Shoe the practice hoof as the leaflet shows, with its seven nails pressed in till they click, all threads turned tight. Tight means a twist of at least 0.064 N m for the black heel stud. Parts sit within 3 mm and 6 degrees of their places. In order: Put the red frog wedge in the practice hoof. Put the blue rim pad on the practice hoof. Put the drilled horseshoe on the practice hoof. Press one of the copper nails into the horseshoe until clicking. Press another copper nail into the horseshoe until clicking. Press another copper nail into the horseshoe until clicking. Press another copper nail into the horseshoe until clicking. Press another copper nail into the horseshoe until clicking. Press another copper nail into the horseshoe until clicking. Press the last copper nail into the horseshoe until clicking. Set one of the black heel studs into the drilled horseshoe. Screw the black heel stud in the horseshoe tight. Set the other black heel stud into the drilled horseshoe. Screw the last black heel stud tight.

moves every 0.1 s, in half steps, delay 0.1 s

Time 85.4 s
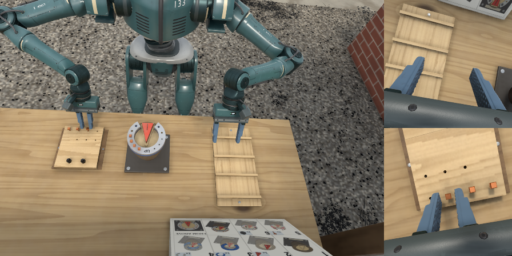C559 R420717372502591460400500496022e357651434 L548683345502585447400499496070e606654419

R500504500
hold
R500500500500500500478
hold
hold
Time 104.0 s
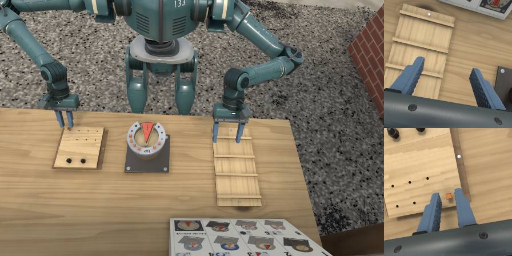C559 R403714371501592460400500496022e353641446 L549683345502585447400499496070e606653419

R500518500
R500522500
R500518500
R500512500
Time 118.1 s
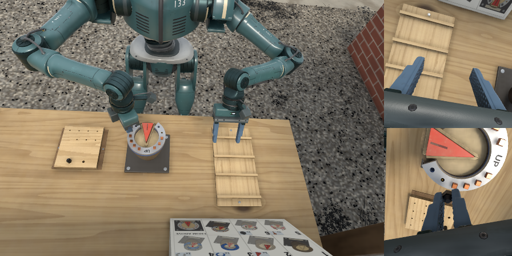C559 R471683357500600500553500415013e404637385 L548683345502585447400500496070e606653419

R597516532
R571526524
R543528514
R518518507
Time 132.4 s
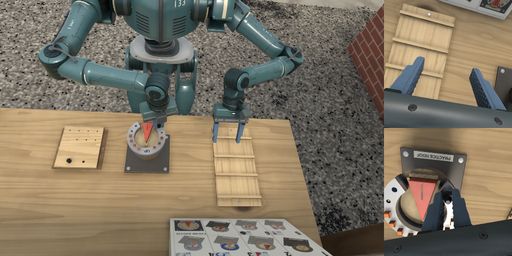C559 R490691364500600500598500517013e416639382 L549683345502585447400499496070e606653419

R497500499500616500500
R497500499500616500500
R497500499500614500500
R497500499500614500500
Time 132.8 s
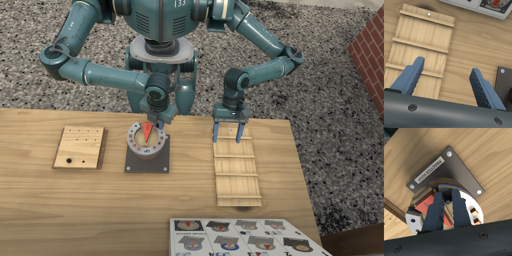C559 R490691364500600500581500441013e417640382 L549683345502585447400499496070e606653419

R497500499499616498500
R497500499497616499500
R497500499498614501500
R497500499500614500500
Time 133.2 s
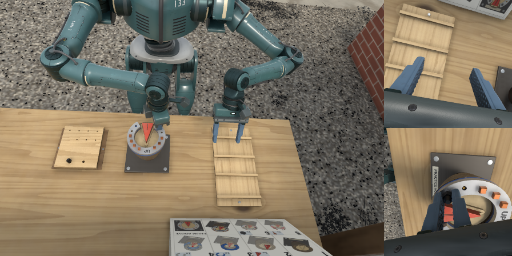C559 R490691364500600500513500401013e417641382 L549683345502585447400499496070e606653419

R497500499500614500500
R497500499500614500500
R497500499498614501500
R497498499498614501500e503514501
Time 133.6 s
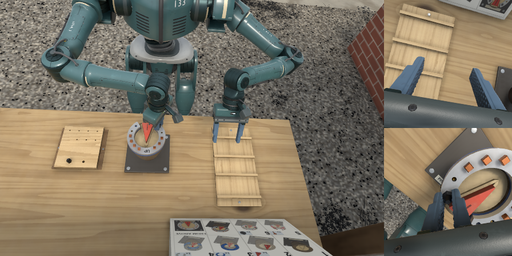C559 R490691364500600500437500422013e417642382 L549683345502585447400499496070e606653419

R497498499500614500500
R497498499500614500500
R497498499498614501500
R497500499498614501500
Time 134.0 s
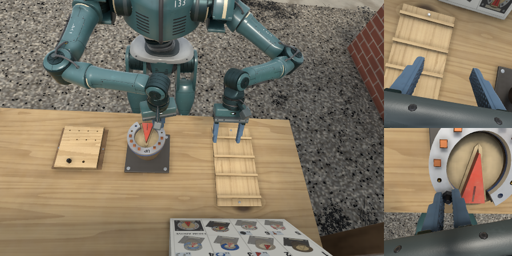C559 R490691364500600501400500492013e417645382 L549683345502585447400499496070e606653419

R497500499498614501500
R497498499498612501500
R497498499500612500500
R497498499500614500500
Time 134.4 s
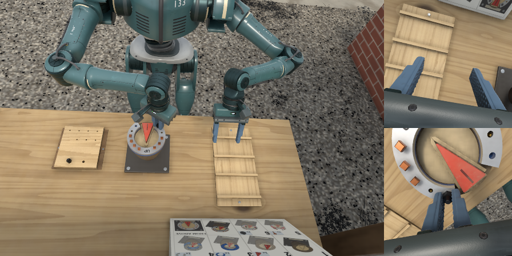C559 R490691364500600501425500566013e418647382 L549683345502585447400499496070e606653419

R497498499498614501500
R497498499498606501510
R497498499500568500500
R497500499500528500500
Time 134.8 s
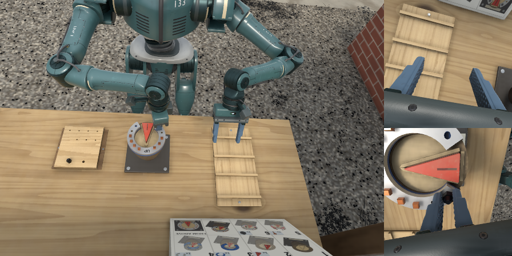C559 R490691364500600500484500599024e418649383 L548682345502585447400499496070e606653419

hold
R500500500500492500500
R500500500500454500500
R500500500500414500500
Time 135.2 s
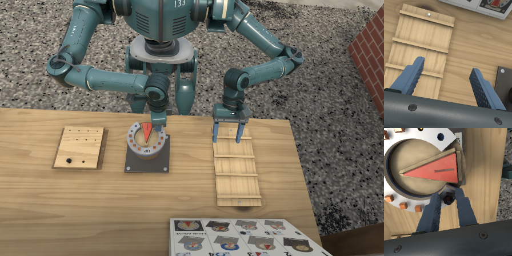C559 R490691364500600500475500597023e418649383 L548683345502585447400499496070e606653419

R500500500500392500500
R500498500500388500500
R500500500500388500500
R500500500500386500500
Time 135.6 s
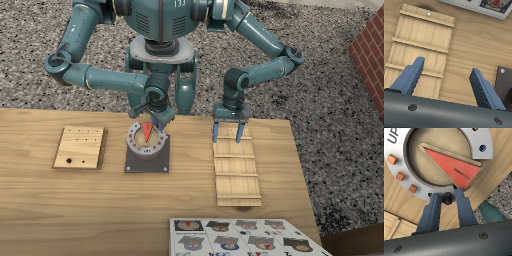C559 R490691364500600500414500551023e417646382 L548683345502585447400499496070e606653419

R500500500501386502500
R502498499500388500500
R502500499500388500500
R500500500500388500500
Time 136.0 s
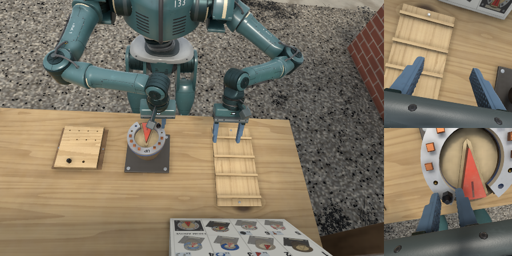C559 R490691364500600500404500473023e417644382 L549683345502585447400499496070e606653419

R500500500500386500500
R500500500500386500500
R500500500501388502500
R500500500501388502500
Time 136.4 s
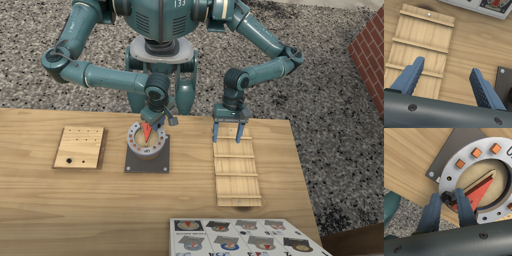C559 R490691364500600500453500412023e417642382 L548683345502585447400499496070e606653419

R500500500500388500500
R500500500500388500500
R500500500500388500500
R500500500500386500500
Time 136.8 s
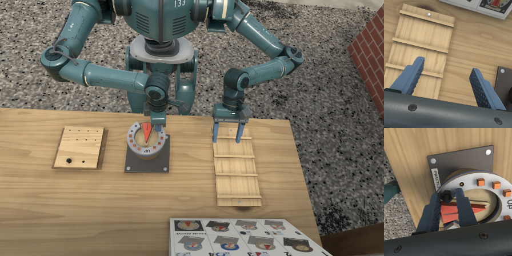C559 R490691364500600500531500405023e417641382 L548683345502585447400499496070e606653419

R500500500501386502500
R500500500501388502500
R500500500501388502500
R500498500500388500500
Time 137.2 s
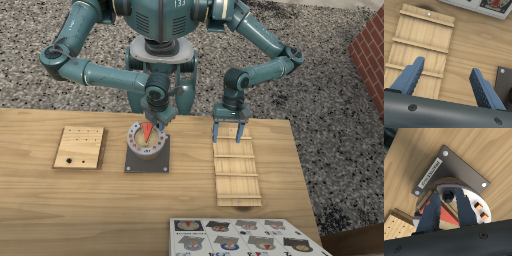C559 R490691364500600500590500456023e417640382 L549683345502585447400499496070e606653419

R500498500500388500500
R500500500501388502500
R500502500501386502500
R500500500501394502500
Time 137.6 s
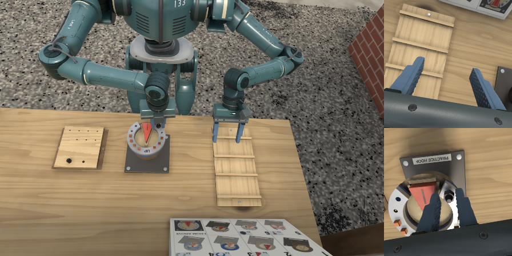C559 R490691364500600500594500535023e416639382 L549683345502585447400499496070e606653419

R500500500500432500500
hold
R500500500502496499500
R500500500500500500476
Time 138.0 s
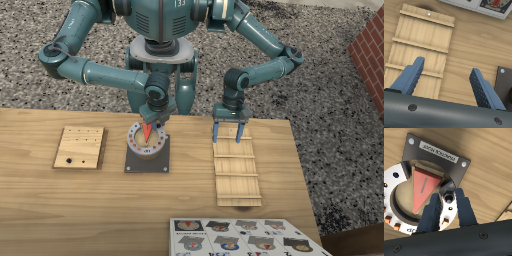C559 R490691364500600500579500561023e416638382 L548683345502585447400499496070e606653419

R500500500500500500500
hold
hold
hold
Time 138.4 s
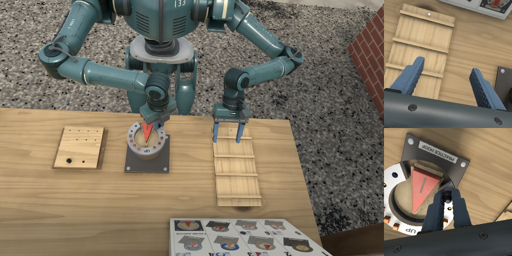C559 R490691364501600500579500561013e416638382 L549683345502585447400499496070e606653419

hold
R497500499500544500500
R497500499500588500500
R497500499500610500500
R497500499500610500500
